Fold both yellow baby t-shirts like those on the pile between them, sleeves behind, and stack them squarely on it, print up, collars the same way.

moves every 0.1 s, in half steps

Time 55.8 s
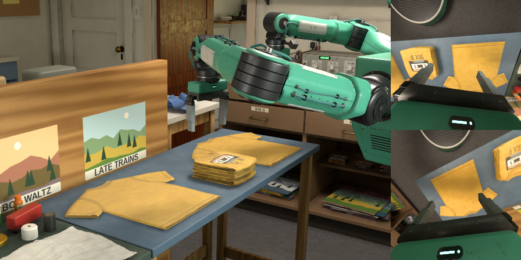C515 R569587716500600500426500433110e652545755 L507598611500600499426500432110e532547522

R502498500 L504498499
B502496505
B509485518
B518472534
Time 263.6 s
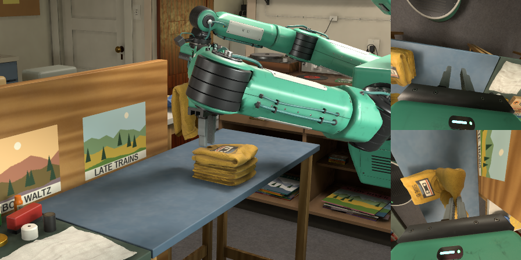C515 R498581674486599510419483555007e590549699 L506603581500600500444500417024e509545489

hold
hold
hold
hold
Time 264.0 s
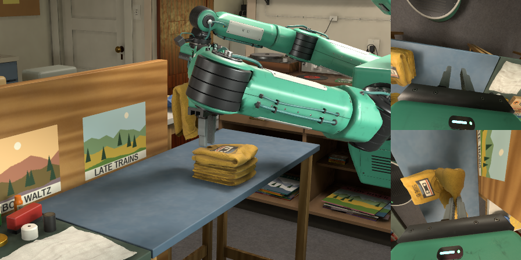C515 R498581674486599510419483555007e590549699 L506603581500600500444500417024e509545489

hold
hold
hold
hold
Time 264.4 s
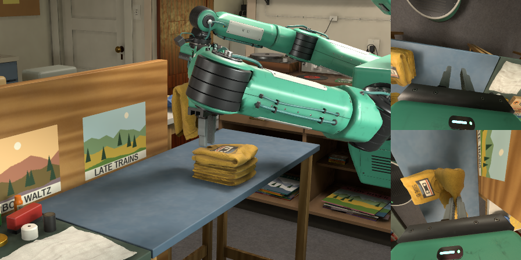C515 R498581674486599510419483555007e590549699 L506603581500600500444500417024e509545489

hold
R499500504503500503500
R496504507504498507500
R494506508506498509500
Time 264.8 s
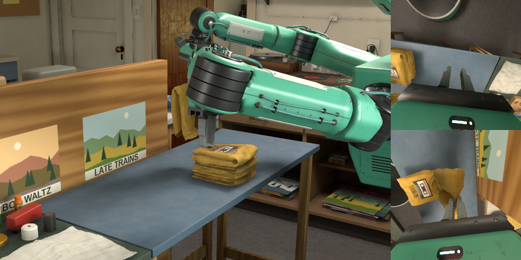C515 R497582674482598512419479554007e591549700 L506603581500600500444500417024e509545489

R492508510506500509500
R492510510507500511500
R492512510507500511500
R492512510507500513500
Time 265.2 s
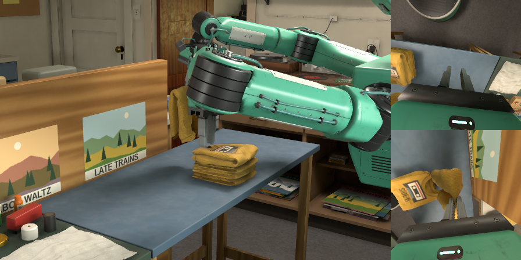C515 R494584676475595517421470553007e592550701 L506603581500600500444500417024e509545489

R494514508509500512500
R497518505509500514500
R500520502509500514500
R503522503509500514500
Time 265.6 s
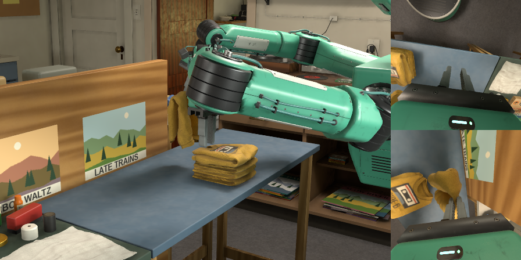C515 R493588677467592523424460551007e594552704 L506603581500600500444500417024e509545488

R504524501510500516500
R504528499510500516500
R504530501510500516500
R506530501509500514500
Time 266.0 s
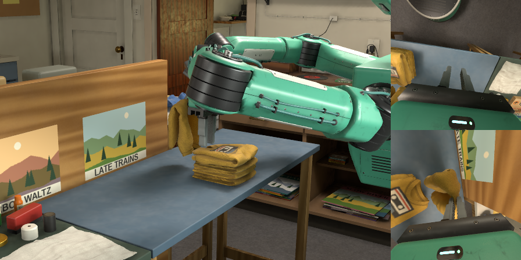C515 R493595677457585529429448548007e597555708 L506603581500600500444500417024e509545488

R506526499509500514500
R511520495509500512500
R518516490507500511500
R527512485506500509500
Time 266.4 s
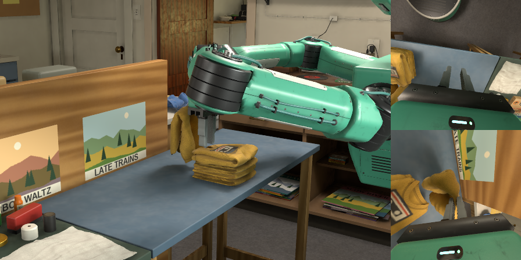C515 R496600676448578535435438544007e599557711 L506603581500600500444500417024e509545488

R535512482506500507500
R538510477504500507500
R538508477504500507500
R534508480506500507500
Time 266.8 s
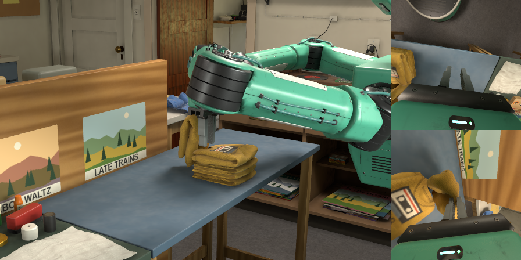C515 R503602671445574537438433542007e601558713 L506603581500600500444500417024e509545488

R530510481503500505500
R527510483503500503500
R525510486503500503500
R522508487503500503500
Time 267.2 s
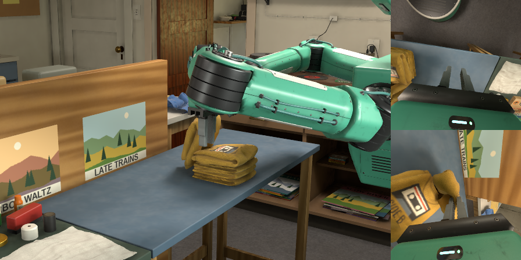C515 R509605667442571539441430540007e602559714 L506603581500600500444500417024e509545489

R520508489503500503500
R518506490
R517504492500500502500
R511502495500500502500
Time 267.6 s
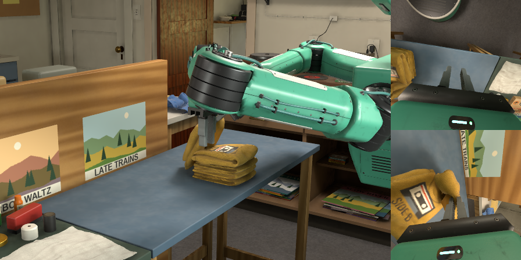C515 R512607665440570540442428539007e603560714 L506603581500600500444500417024e509545489

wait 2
R502498500
hold
R504498499
R507498496500500502500
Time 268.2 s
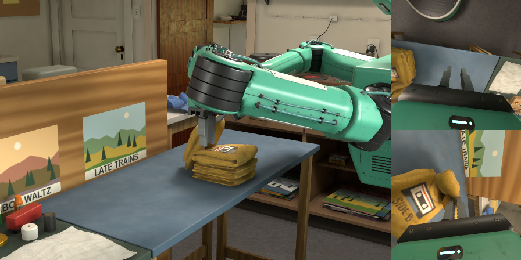C515 R512607665440570540442428539007e603560714 L506603581500600500444500417024e509545489

R513498493
R517500492503500503500
R519500492
R520500489503500503500
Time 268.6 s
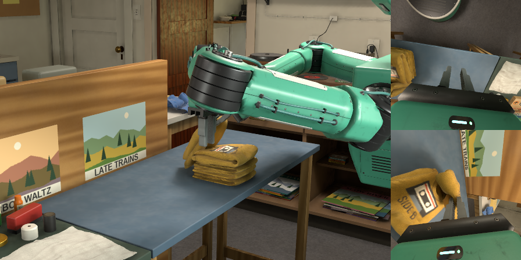C515 R515607663439568541444427538007e603560714 L506603581500600500444500417024e509545489

R522498487
R522500487501500504500
R522500487501500504500
R524502486502500501500
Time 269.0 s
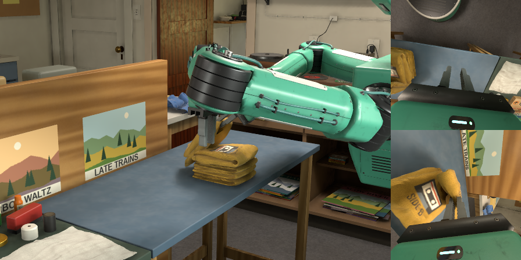C515 R519608660437566542445425537007e603560714 L506603581500600500444500417024e509545489

R524504486502500501500
R524510486503500503500
R525514486
R525518486500502502500
